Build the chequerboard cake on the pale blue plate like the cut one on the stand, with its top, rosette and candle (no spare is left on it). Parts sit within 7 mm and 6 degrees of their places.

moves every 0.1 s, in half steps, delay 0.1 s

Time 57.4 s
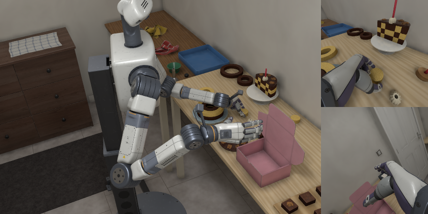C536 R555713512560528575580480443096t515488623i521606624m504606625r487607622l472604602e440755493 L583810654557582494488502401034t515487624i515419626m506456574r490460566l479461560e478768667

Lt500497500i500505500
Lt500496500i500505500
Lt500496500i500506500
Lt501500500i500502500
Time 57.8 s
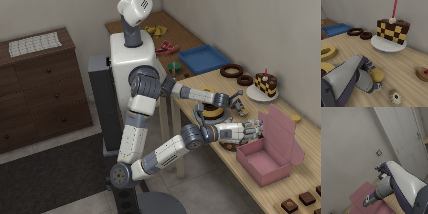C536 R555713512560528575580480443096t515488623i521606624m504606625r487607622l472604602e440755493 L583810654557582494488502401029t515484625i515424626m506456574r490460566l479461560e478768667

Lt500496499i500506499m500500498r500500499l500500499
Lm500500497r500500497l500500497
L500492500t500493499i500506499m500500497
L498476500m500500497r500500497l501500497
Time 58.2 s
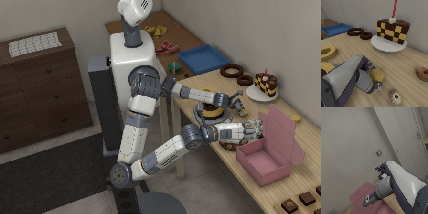C536 R555713512560528575580480443096t515488623i521606624m504606625r487607622l472604602e440755493 L583809654557582494488502401027t515484624i515426625m506456572r490460563l479461557e478768667

L492452500i501505499m500500497r500500497l501500498e498498514
L482430503m500500497l500499498e499494530
L464418505e487494538
L442422510r500499499l500499499e469500537
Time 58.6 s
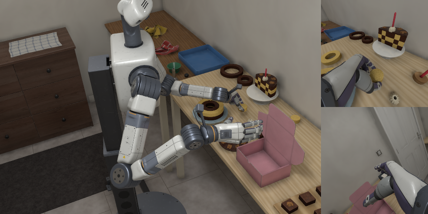C536 R555713512560528575580480443096t515488623i521606624m504606625r487607622l472604602e440755493 L581798654557582494488502401026t515483624i515427625m506456568r490460561l479460555e478768670

L420438513e447506536
L404458515e431508538
L397480518e419506539
L395498518e411500539
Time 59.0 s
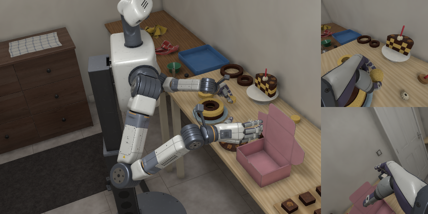C536 R555713512560528575580480443096t515488623i521606624m504606625r487607622l472604602e440755493 L564787657557582494488502401026t515482624i515427625m507456568r490459560l479459555e468768678

L399512518e409496537
L404524515e411490535
L422530513
L446528508
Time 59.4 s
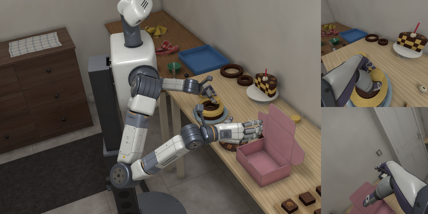C536 R555713512560528575580480443096t515488623i521606624m504606625r487607622l472604602e440755493 L541791661557582494488502401025t515482624i515427625m507456568r490459560l479459555e446767687

L470520505
L488510502
hold
hold
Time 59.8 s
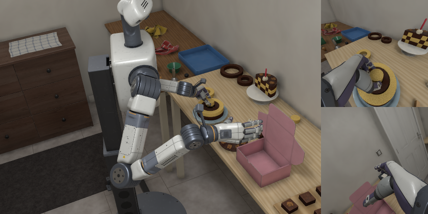C536 R555713512560528575580480443096t515488623i521606624m504606625r487607622l472604602e440755493 L537793661557582494488502401025t515482624i515427625m507456568r490459560l479459555e441766689

hold
L500506500
L502512502
L502518504
L500518502
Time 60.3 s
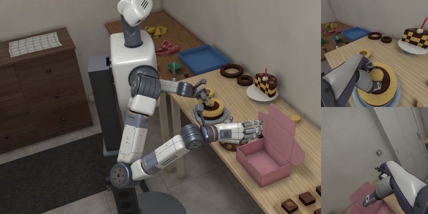C536 R555713512560528575580480443096t515488623i521606624m504606625r487607622l472604602e440755493 L538795662557582494488502401025t515481624i515427625m507456568r490459560l479459555e441766689

L498518502
L500516500
hold
L500504500
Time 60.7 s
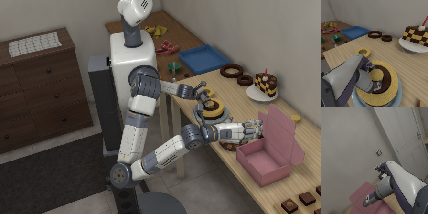C536 R555713512560528575580480443096t515488623i521606624m504606625r487607622l472604602e440755493 L538798662557582494488502401025t515481624i515427625m507456568r490459560l479459555e440766688

hold
hold
L500500500t499498500i500502500
L500498500t499500500i500500501
L500496500t500502500i500498500
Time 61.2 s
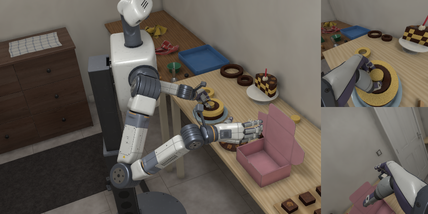C536 R555713512560528575580480443096t515488623i521606624m504606625r487607622l472604602e440755493 L537798662557582494488501401025t516481624i515427625m507456568r490459560l479459555e440766688

L502494502t500505500i500496500
L506486510t500510500i500490499m500500502r500500501l500500501e508496512
L511478524502500500500t500507500i500491500m500500504r500500502l500500502e513492522
L524476553504500500500m500500505e515484535
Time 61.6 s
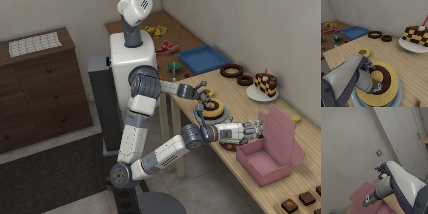C536 R555713511560528575580480443096t515488623i521606624m504606625r487607622l472604602e440755493 L538796663557582494488502401035t516488624i515420625m506456569r490459561l479459555e442765690

L537478581506500502500r500500502l500500502e516476545
L545484598506500502500m500500502r500500502e518470551
L548490602508500500500l500500502e518470551
L546496602508500500500m500500501r500500502e518470545
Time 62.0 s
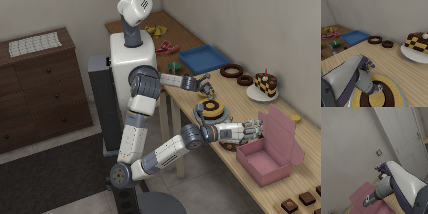C536 R555713512560528575580480443096t515488623i521606624m504606625r487607622l472604602e440755493 L545793677557582497488505401039t516490624i515416625m506456573r490459563l478460557e444761698

L546496602510500502500l500501501e517470541
L546498600510500502500t499500500r500500502e519472535
L548502602510500500500r500501501e523474533
L546504602510500500500l501501501e523478527
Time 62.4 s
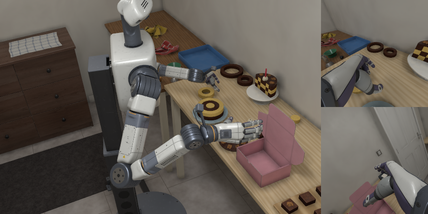C536 R555713512560528575580480443096t515488623i521606624m504606625r487607622l472604602e440754493 L555792699556583503487512401039t515490624i515416625m506456574r490459565l478460559e448755706

L546506602510500502500e527480523
L546508600510498500500e531482517
L546512600510498500500
L546516600508500500500
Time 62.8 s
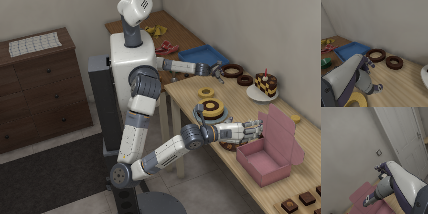C536 R555713512560528575580480443096t515488623i521606624m504606625r487607622l472604602e440755493 L566794723556582509488519403039t515491624i515416625m506456574r490460566l479461560e456750712

L546518600508500502500
L543522597508500502500
L541526593508500500500e552492496
L532526571e546492496
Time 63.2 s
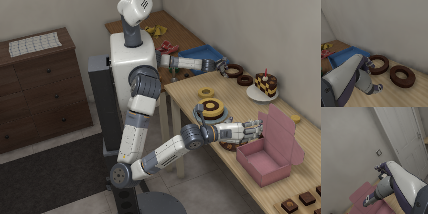C536 R555713512560528575580480443096t515488623i521606624m504606625r487607622l472604602e440755493 L575798744555582514487524404039t515491624i515416625m506456574r490460566l479461560e465748712

L522522549
L511514524
hold
hold
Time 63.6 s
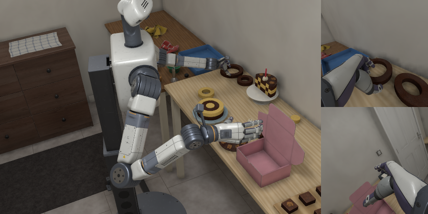C536 R555713512560528575580480443096t515488623i521606624m504606625r487607622l472604602e440755493 L579802754555582515487526404039t515491624i515416625m506456574r490460566l479461560e470748711

L500500498
hold
L504504500t500488500i500512500
L510512498t500496500i500504500m500500499l500500499
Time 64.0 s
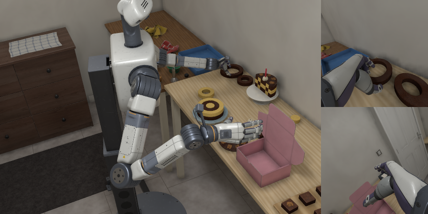C536 R555713512560528575580480443096t515488623i521606624m504606625r487607622l472604602e440755493 L579802754555582515488526404039t515490624i515417625m506456574r490460566l479461560e470748711

L514524496t500497500i500503500m499500500l500499500
L516536495t500498500i500505500
L514538498i500505500m500500501l500500501
L508534500t500496500i500505500
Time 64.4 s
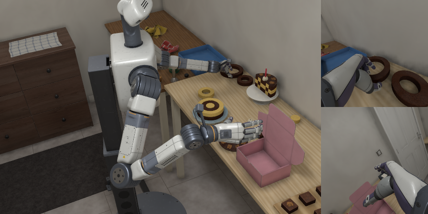C536 R555713512560528575580480443096t515488623i521606624m504606625r487607622l472604602e440755493 L582807753555582515487526404028t515484624i515425626m506456574r490460566l479460559e474749708

L502522500t501496500
Lt501500500
Lt500496500i500506499m500500498r500499499l500500498
Lm500500497r500500497
